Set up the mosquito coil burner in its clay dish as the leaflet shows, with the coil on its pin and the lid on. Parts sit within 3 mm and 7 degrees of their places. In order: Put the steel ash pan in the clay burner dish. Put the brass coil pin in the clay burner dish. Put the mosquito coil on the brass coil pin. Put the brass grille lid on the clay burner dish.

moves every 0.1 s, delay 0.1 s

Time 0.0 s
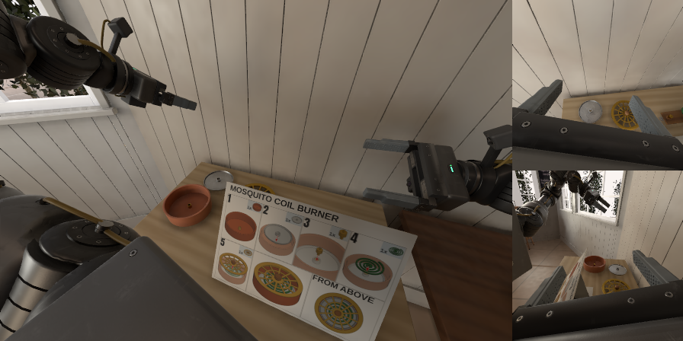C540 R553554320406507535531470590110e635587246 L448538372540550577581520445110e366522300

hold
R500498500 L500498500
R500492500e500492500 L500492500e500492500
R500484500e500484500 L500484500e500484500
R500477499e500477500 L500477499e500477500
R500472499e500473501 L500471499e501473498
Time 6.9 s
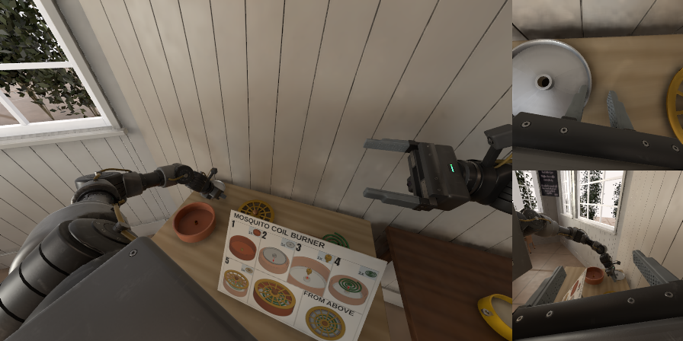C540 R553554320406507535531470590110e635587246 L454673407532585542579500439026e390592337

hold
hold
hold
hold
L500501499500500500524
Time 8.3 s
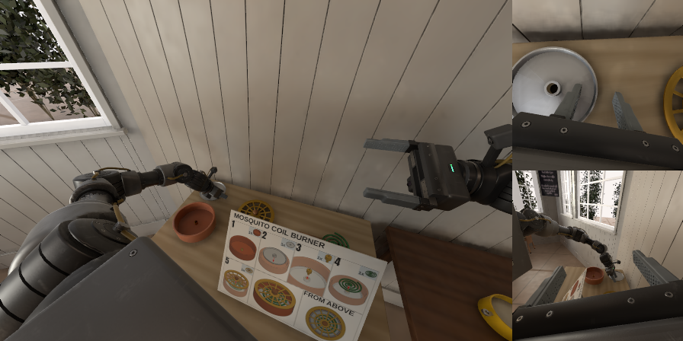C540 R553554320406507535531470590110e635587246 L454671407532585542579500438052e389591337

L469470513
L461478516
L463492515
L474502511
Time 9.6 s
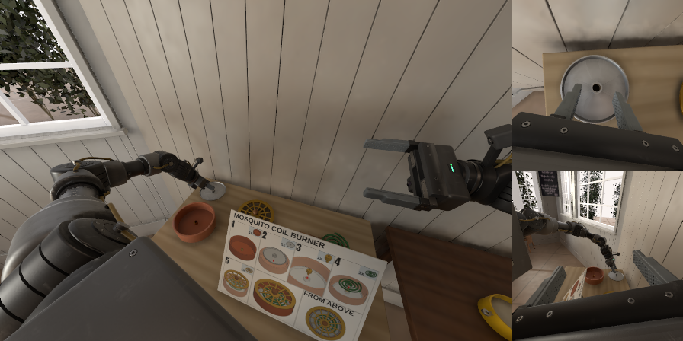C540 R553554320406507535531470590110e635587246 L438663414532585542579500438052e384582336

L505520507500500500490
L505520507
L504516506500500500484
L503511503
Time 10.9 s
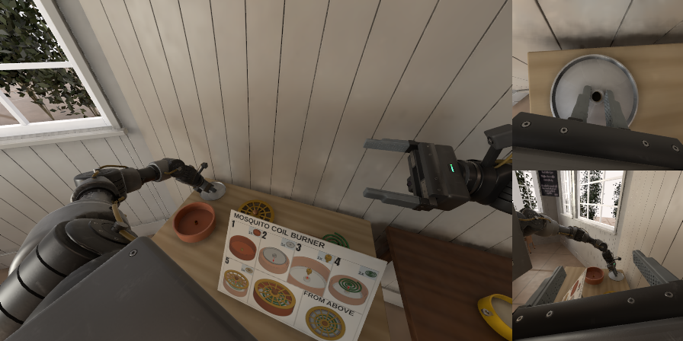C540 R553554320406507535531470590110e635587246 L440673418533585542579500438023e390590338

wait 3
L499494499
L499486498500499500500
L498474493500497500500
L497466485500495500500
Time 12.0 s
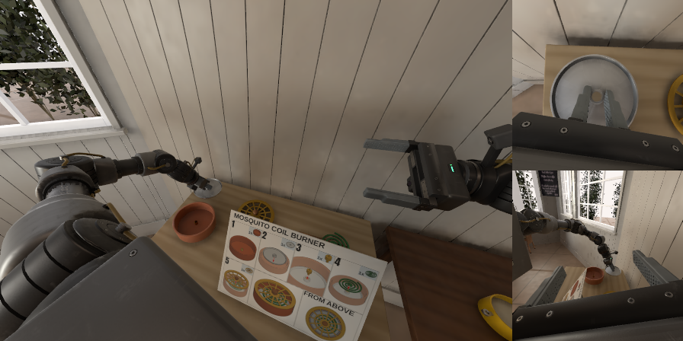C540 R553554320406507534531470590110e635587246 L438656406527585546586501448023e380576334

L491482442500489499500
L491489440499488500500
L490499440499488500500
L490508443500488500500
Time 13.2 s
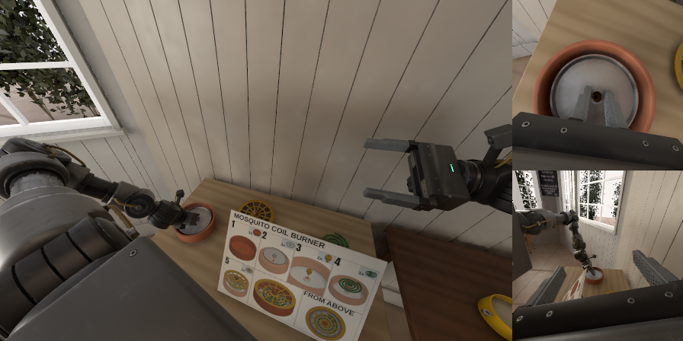C540 R553554320406507535531470590110e635587246 L432666366512585552597500477023e373562328

L500500500
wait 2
L500500500
L501503499
L501505499
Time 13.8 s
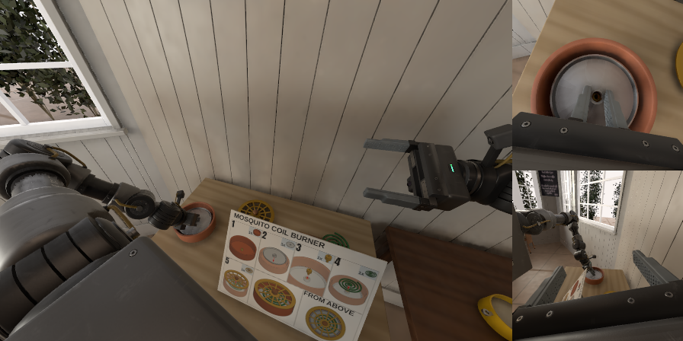C540 R553554320406507535531470590110e635587246 L432667366512585552597500477023e373563328

L500506499500499500500
L500506500
L500506500
L500506500
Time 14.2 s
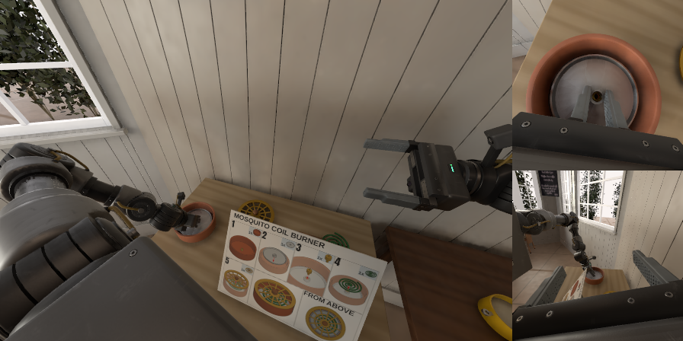C540 R553554320406507535531470590110e635587246 L432669365512585552597500477023e373565328

L500506499
L500505499
hold
hold
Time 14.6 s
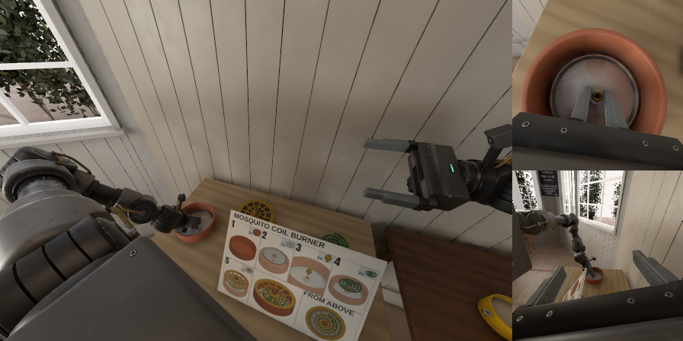C540 R553554320406507535531470590110e635587246 L432671365512585552597500477023e373568328

L500501500500500500525
hold
hold
hold
hold
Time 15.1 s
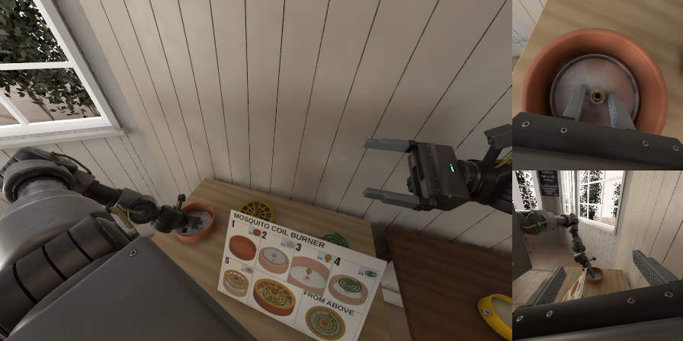C540 R553554320406507535531470590110e635587246 L432672365512585552597500477044e373568328

L500499500
hold
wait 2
L501492500500501500500
L503482501500502500500
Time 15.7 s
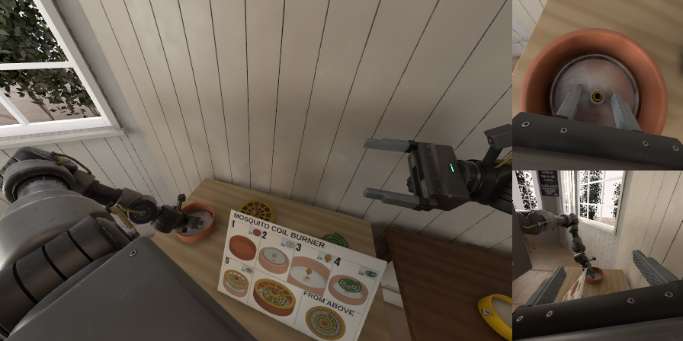C540 R553554320406507535531470590110e635587246 L432671365512585552597500477048e373568328

L513471504500508500500
L525466506500514500500
L539467508500519500500
L549471509500520500500
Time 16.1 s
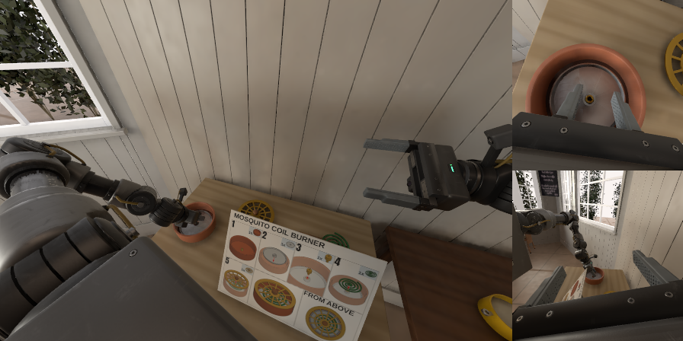C540 R553554320406507535531470590110e635587246 L436662367517585551595500468048e373561328

L557476509500521500500
L560479508500521500500
L562483504500521500500
L563485501500521499500e531543522
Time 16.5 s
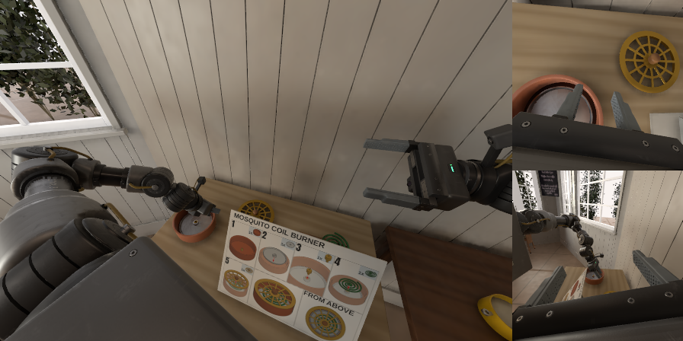C540 R553554320406507535531470590110e635587246 L456652370530584544583500444048e376570331

L563488498500521499500
L563489496500521500500
L563491492501521500500
L564493490501521500500
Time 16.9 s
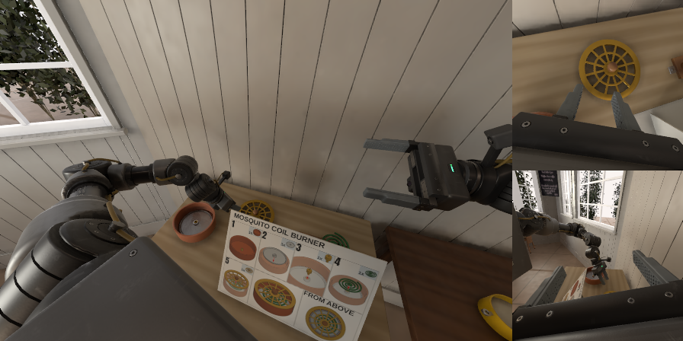C540 R553554320406507535531470590110e635587246 L480647370542584535564500423048e389585340

L563495487500521500500
L563496485500521500500
L561498482500521499500e552512519
L560500479500521499500e551507517
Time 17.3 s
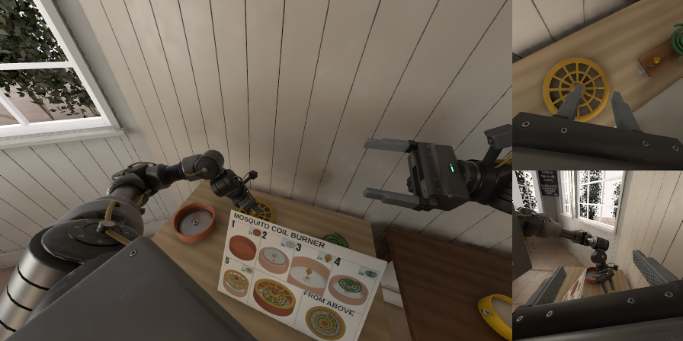C540 R553554320406507535531470590110e635587246 L504645366550584522541500409048e410596349

L558502477500521499500e551506514
L557505474500521499500e552510509
L554510472500521499500
L549513472500521500500
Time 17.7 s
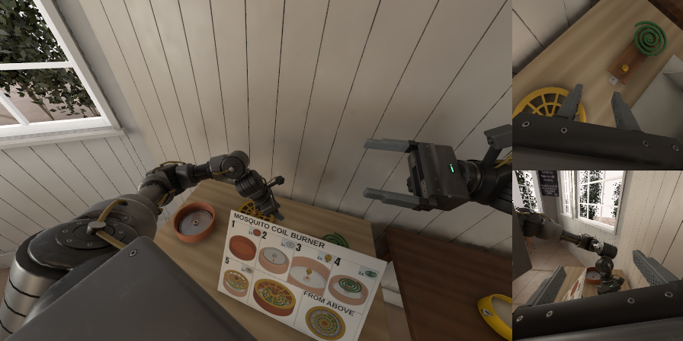C540 R553554320406507535531470590110e635587246 L527646357555583507514500401048e429599355

L541517474500520500500
L532520478500517499500
L520521484500513499500
L509518491500508499500
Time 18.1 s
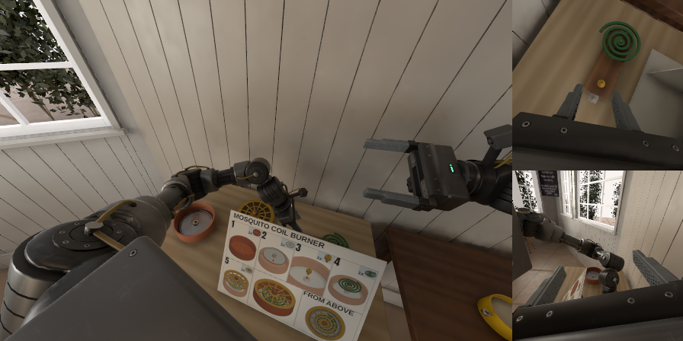C540 R553554320406507535531470590110e634587246 L543652348555583493487500401048e445604355

L502510497500504500500
hold
hold
hold
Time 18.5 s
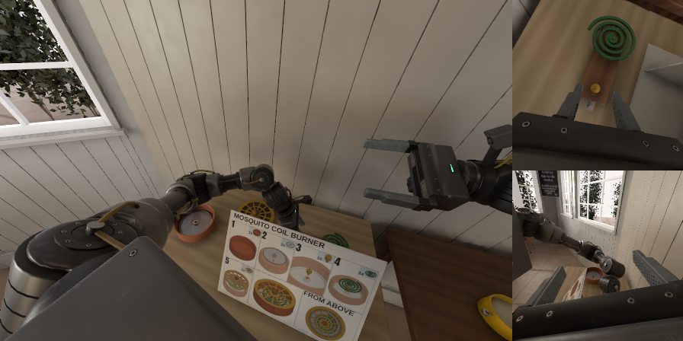C540 R553554320406507535531470590110e635587246 L546657346555583489480500402048e448606354

L502504500
L504509500
L507516499
L508520499500500500489
L508520498
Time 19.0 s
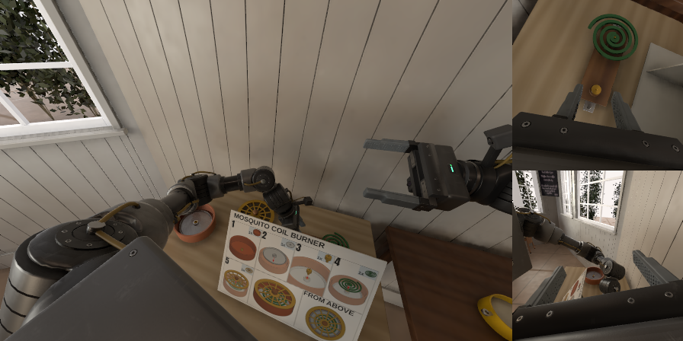C540 R553554320406507535531470590110e635587246 L547660346555583489480500402048e449608353

L507517498500500500483
L505511499
L503507499
L501503500
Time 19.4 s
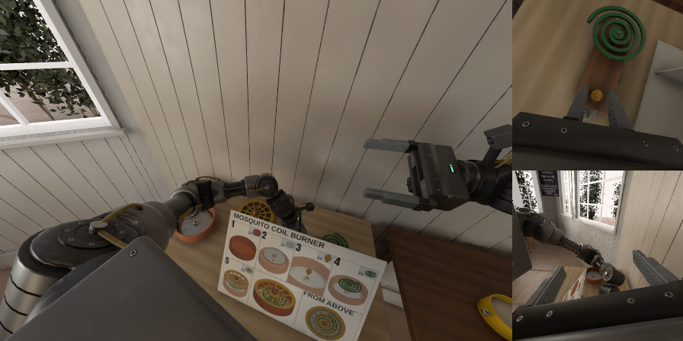C540 R553554320406507535531470590110e635587246 L550667345554583488480500402031e451611351

hold
hold
L500500500500500499469
hold
L500500500500500500500
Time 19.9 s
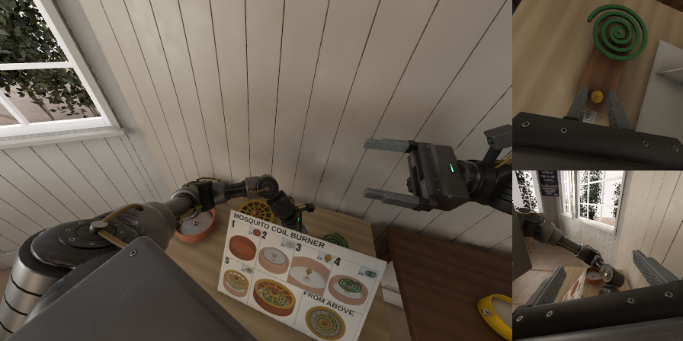C540 R553554320406507535531470590110e635587246 L550668345555583488480500402031e451611350

hold
hold
hold
hold
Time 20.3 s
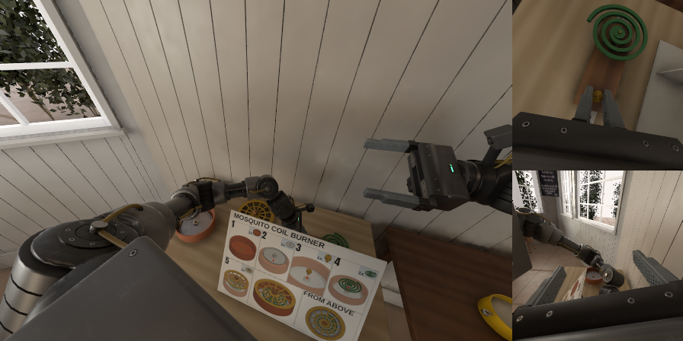C540 R553554320406507535531470590110e635587246 L550668345555583488480500402017e451611350

hold
L500495499
L500490499
L500482500
L499477502500499500500
L495473508500495500500
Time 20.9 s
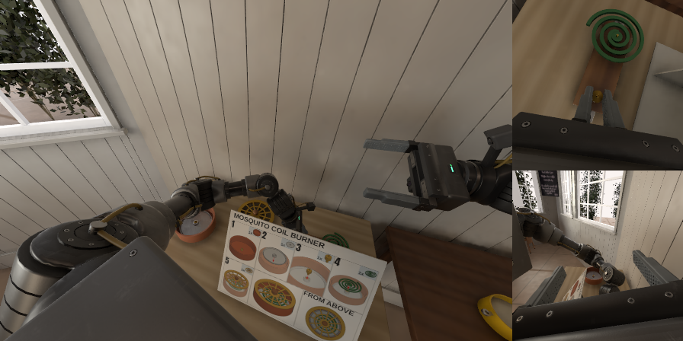C540 R553554320406507535531470590110e635587246 L550664345555583489480500402017e451610351

L489473515500489500500
L480475526500484500500
L471478534500481500500
L463483539500480500500
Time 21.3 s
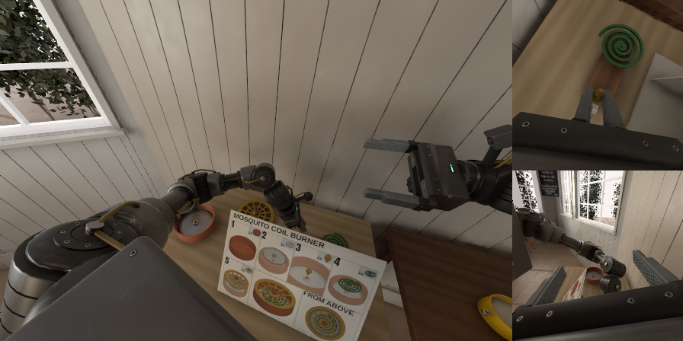C540 R553554320406507534531470590110e634587246 L547654350556583495492500400017e448605354

L459487539500480500500
L456489537500480500500
L453491536500480500500
L451493532500480500500
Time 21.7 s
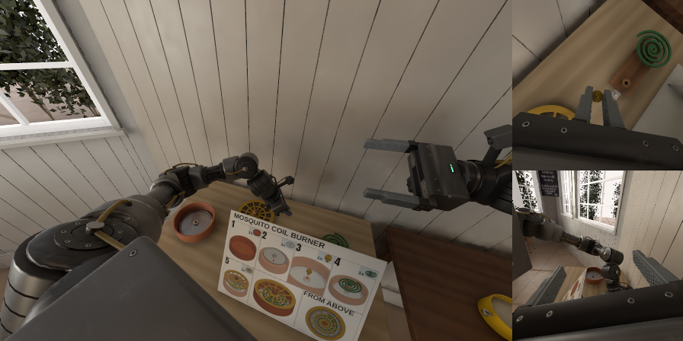C540 R553554320406507535531470590110e635587246 L532649365555583510518500402017e433600355

L449495528500480500500
L447496525500479500500
L447498521500480500500
L447499517500480500500
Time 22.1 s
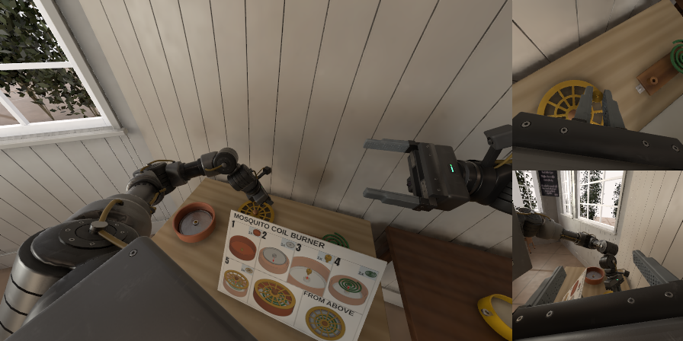C540 R553554320406507534531470590110e635587246 L512647376551583524544500410017e417596353

L445500513500480501500
L444501510500480500500
L443502506500480500500
L443504502500480500500
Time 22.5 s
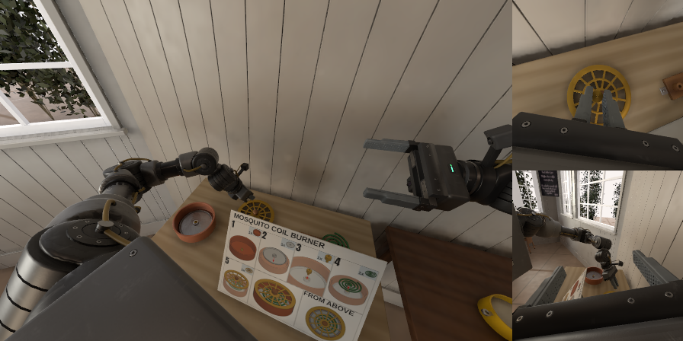C540 R553554320406507534531470590110e635587246 L491646381542583537566500425017e401590347

L442504498500479501500
L443506494500480501500
L443507490500480501500
L443510486500480500500
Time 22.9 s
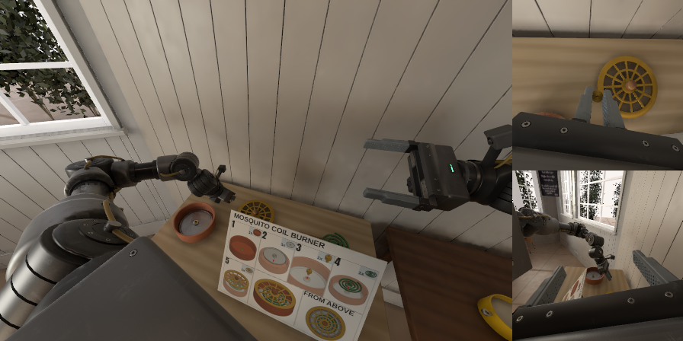C540 R553554320406507534531470590110e635587246 L470648381531583547584500445017e387581340

L444511483501480500500
L445513480500480500500
L448515478500480500500
L455517477500481500500
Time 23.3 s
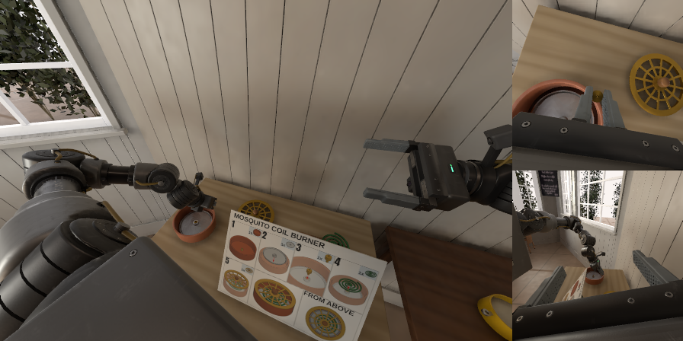C540 R553554320406507534531470590110e635587246 L449652375518583553595500469017e377569332

L464518479500484500500
L474518484500487501500
L482518489500490501500
L491515494500493500500
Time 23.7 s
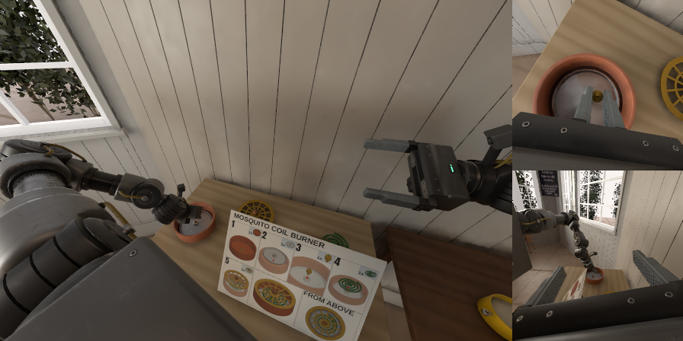C540 R553554320406507534531470590110e635587246 L434659367505583556600500491017e373563329

L496512497500496500500
L499506499500498500500
hold
hold
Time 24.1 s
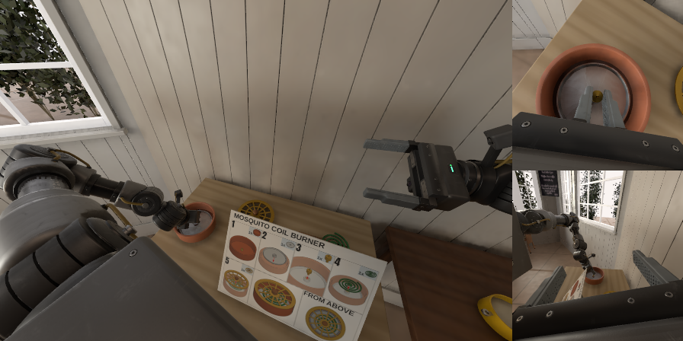C540 R553554320406507535531470590110e635587246 L431663366501583556600500498017e374566329

L501500500
hold
L501501500
L500503500
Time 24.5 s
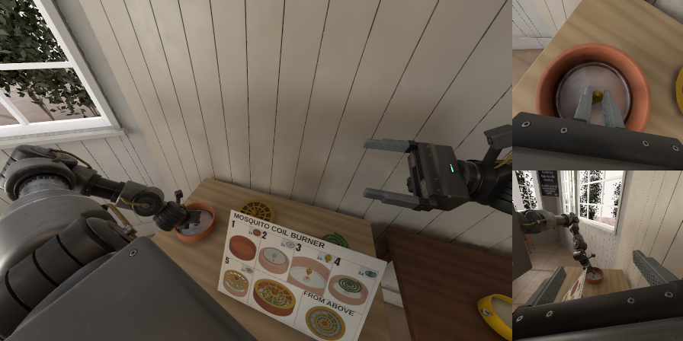C540 R553554320406507535531470590110e635587246 L431664366501583556600500498017e374567329

L500505499
L500506499
L500506499
L500506500
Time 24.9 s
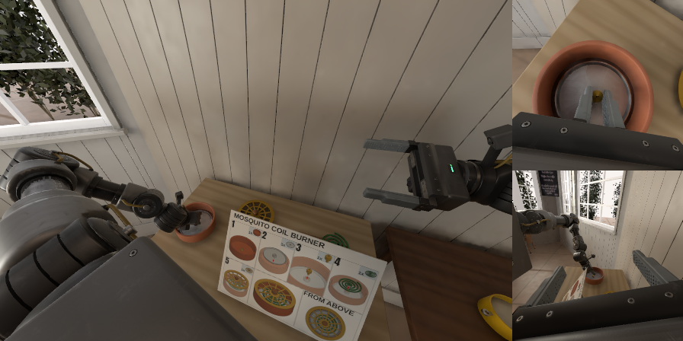C540 R553554320406507535531470590110e635587246 L431666365501583556600500498017e374568329

L500506500
L500506500
L500505500
hold
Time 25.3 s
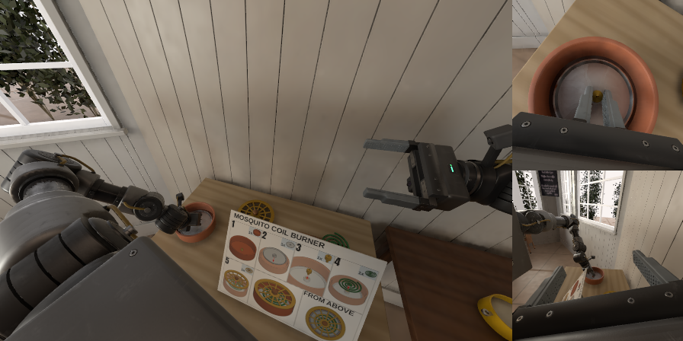C540 R553554320406507535531470590110e635587246 L431668366501583556600500498017e374570329

hold
L500500499500500500526
hold
L500500500
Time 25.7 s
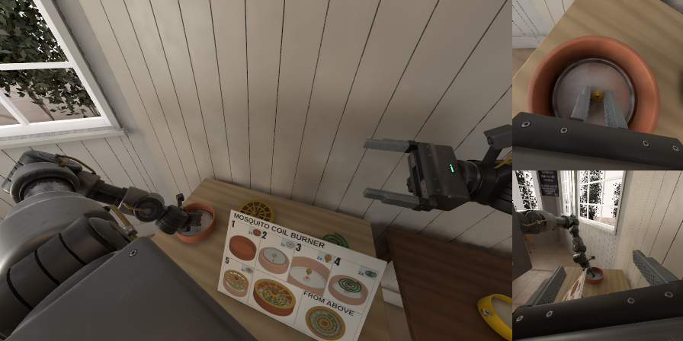C540 R553554320406507535531470590110e635587246 L431668365501583556600500498030e374570329

hold
hold
hold
L500492500
L502483500500501500540
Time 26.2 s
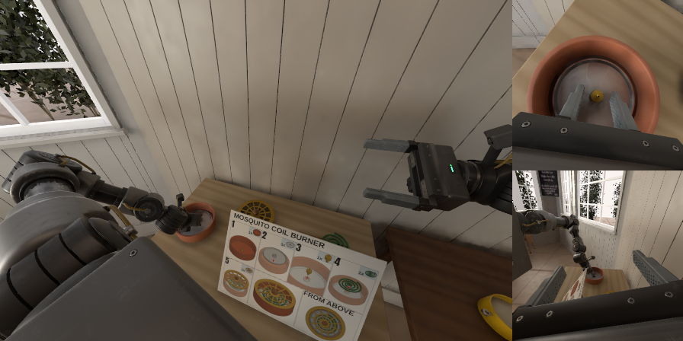C540 R553554320406507535531470590110e635587246 L431668366501583556600500498043e374570329

L511470503499505500540
L521462506498509500540
L532457510498512500540
L540458511498513500540
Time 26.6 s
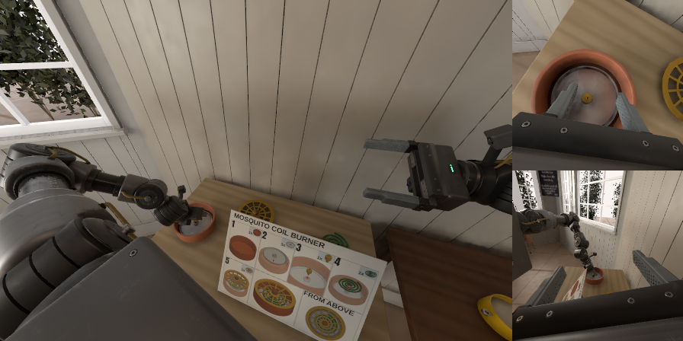C540 R553554320406507535531470590110e635587246 L437657367506584555600500490072e374565330

L545461511498513501531
L546464511498512501500e533532529
L542471509499510501500e536522531
L537477507499508501500e534504531
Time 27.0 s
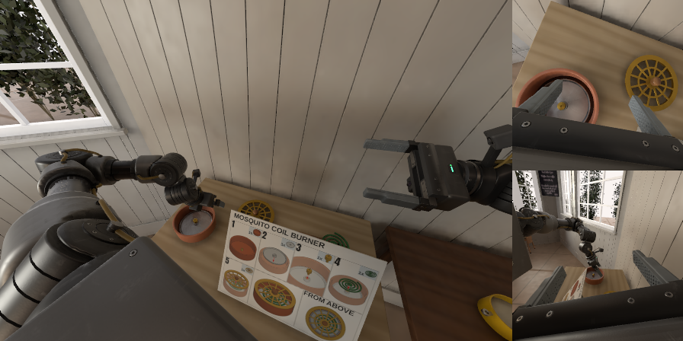C540 R553554320406507535531470590110e635587246 L453642371515585551596499474110e381573336

L533481504499507501500e530490529
L534481504499508501500e530479528
L539481502499509501500e534477528
L544480502499511501500e539477527
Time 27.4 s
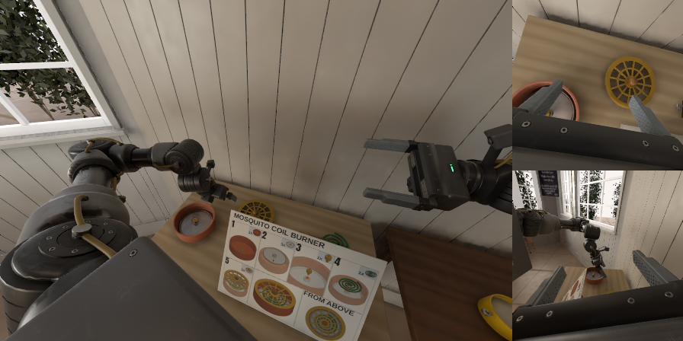C540 R553554320406507535531470590110e635587246 L466635373519586548593500464110e393572347

L551479500499512501500e544478528
L555481498498513501500e546476526
L560483496498513501500e551471523
Re499500501 L561486493498514501500e553467520
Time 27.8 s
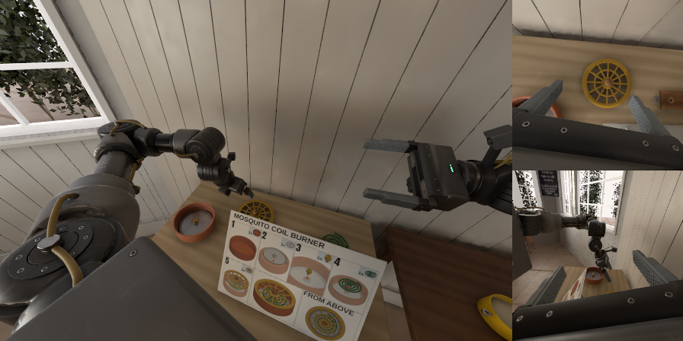C540 R553555320406507535531470590110e635587246 L485628373525587543586500449110e409563358

L562490490498514501500e554466516
L560494488498514501500e554469511
L560495486499514501500e554477508
L559500483499515501500e552491506
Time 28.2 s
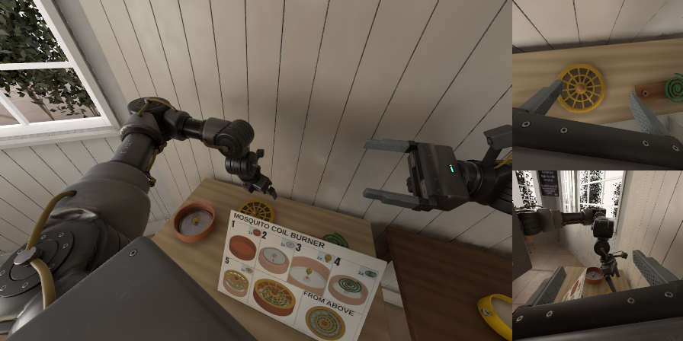C540 R553554320406507534531470590110e634587247 L509624369531588536576500434110e430550364

L558505480499515501500e553501504
L557509479498514501500
L556513476498514501500
L555516474499514501500
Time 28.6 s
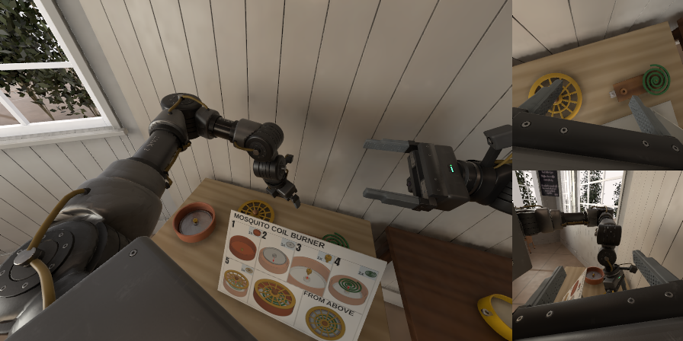C540 R553554320406507535531470590110e634587247 L531626362535589528562500421110e450549366

L552520473499514501500
L550523471499514501500
L547526470499513501500
L544528469499513501500
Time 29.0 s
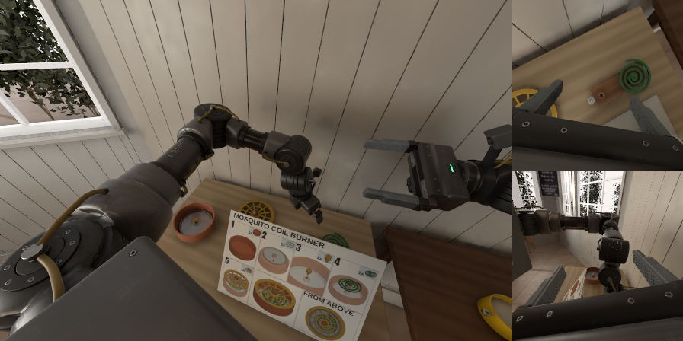C540 R553554320406507535531470590110e634587247 L551634352538591520546500411110e470555364

L541532468499513501500
L539535469499513501500
L533536471500513501500
L526534475500512501500
